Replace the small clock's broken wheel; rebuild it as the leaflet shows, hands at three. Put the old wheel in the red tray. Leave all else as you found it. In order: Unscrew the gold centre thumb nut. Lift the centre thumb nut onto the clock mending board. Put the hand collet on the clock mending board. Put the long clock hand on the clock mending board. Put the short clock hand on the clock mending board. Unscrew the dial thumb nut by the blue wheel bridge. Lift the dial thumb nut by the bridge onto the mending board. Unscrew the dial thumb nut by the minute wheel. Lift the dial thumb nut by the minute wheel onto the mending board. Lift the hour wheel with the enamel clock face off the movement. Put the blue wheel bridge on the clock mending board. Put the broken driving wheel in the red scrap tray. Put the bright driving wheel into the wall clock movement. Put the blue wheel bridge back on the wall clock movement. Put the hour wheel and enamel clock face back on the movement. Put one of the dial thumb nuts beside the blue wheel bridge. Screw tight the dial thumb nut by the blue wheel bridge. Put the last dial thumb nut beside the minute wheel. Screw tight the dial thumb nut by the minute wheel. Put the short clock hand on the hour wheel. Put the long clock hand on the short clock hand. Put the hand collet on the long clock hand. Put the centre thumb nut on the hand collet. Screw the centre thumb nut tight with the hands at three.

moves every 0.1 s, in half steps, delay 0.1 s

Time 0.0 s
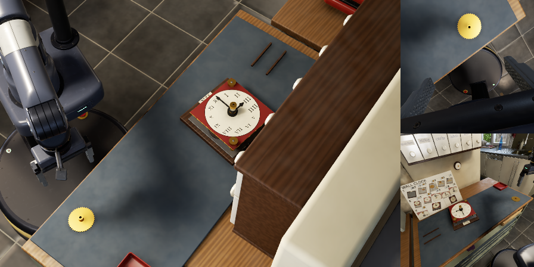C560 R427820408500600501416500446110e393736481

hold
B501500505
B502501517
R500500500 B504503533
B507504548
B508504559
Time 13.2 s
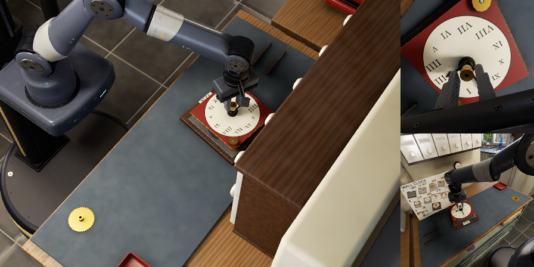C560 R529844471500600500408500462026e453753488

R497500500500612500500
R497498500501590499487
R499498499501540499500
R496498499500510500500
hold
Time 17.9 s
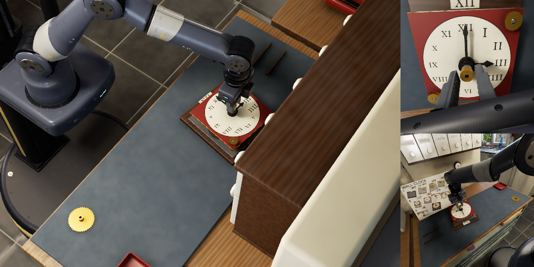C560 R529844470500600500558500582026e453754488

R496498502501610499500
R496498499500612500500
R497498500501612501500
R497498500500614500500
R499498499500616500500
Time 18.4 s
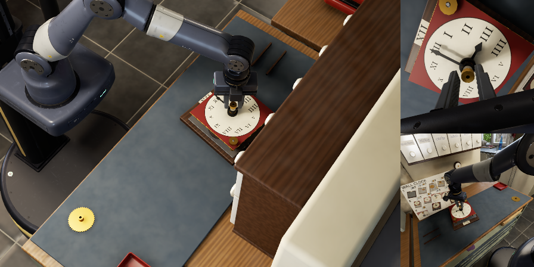C560 R529843471500600500600500490026e453753488

R497498500500612500500
R497500500500612500500
R497498500501614499500
R499498499501614499500
R499498499500612500500
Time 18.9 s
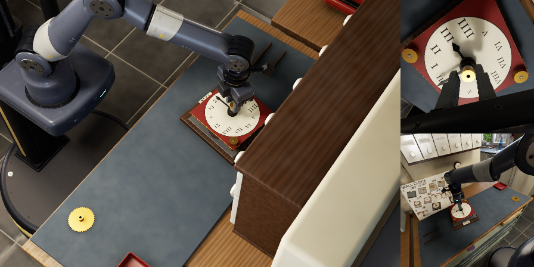C560 R529843471500600500539500408026e452753488

R497500500500612500500
R497498500500612500500
R497498500501612499500
R497498500501614499500
R497498497500612500500
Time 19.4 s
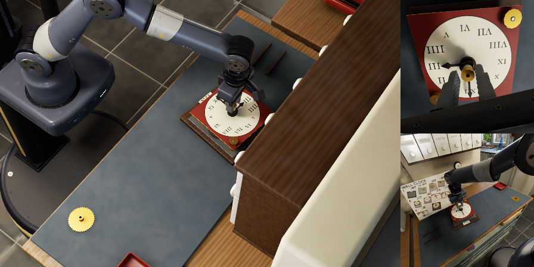C560 R529844471500600500446500416026e453753488

R499498499500614500500
R497498500501612499500
R497498500501612499500
R499498499500612500487
R499498499500584500500
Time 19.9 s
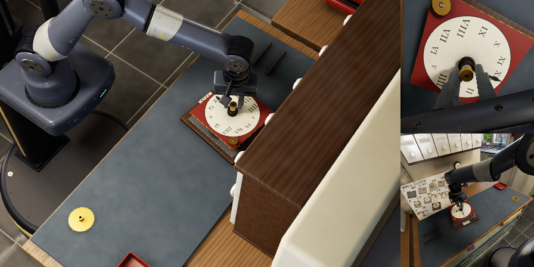C560 R529843471500600500401500516026e452753488

R497498500500538500500
R497498500500508500500
hold
R497498500500470500493
R497498500500424500504
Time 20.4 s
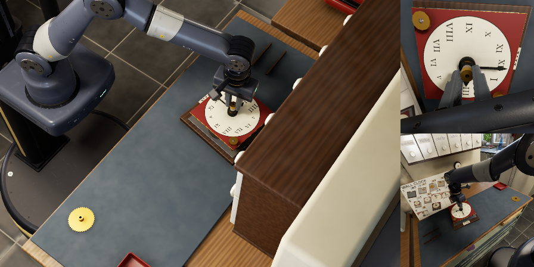C560 R529843470500600500408500540018e453754488

R497498500500396500500
R497498500500388500500
R497498500500386500500
R497498500500386500500
R497498500500388500500
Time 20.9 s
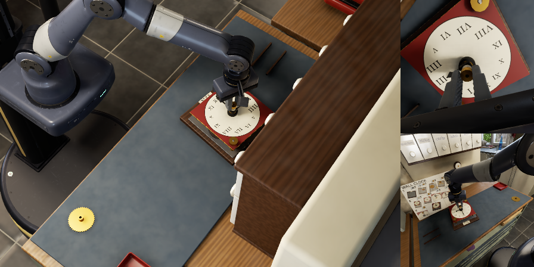C560 R529843470500600500411500455018e453754488

R497498500500388500500
R497498500500388500500
R497498500500388500500
R499498501500388500500
R499498501500386500500
